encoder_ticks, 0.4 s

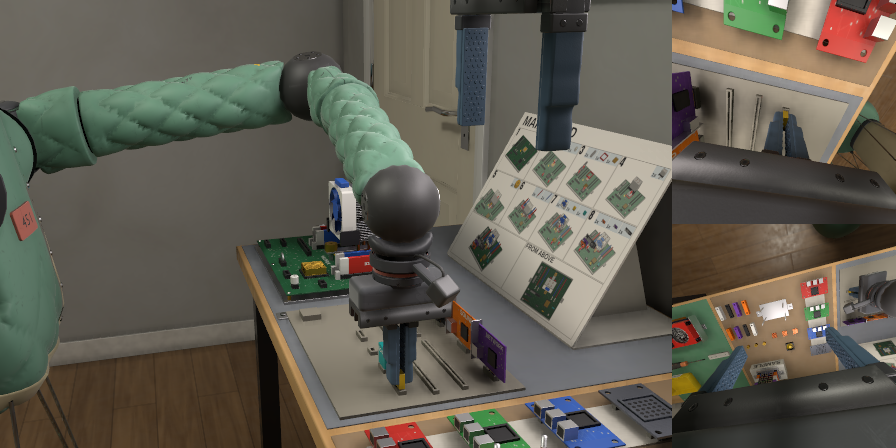R joints 0 113 19 106 -63 101 -158, 576 -591 362, 0 0 -100, 0 100 0, 110. L joints 99 -3 -99 95 -82 79 6, 593 -324 25, 0 0 -100, -100 0 0, 6. Torso joints 500. Base. Camera 324 -1054 435, 25 93 -28, 97 -26 -2
2053,3330,2267,3250,1335,3198,252,110,3180,2010,917,3123,1116,2951,2119,6,500,0,0,2048

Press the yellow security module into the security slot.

2053,3331,2267,3251,1335,3198,253,110,3206,2041,942,3157,1140,2973,2121,0,500,0,0,2048
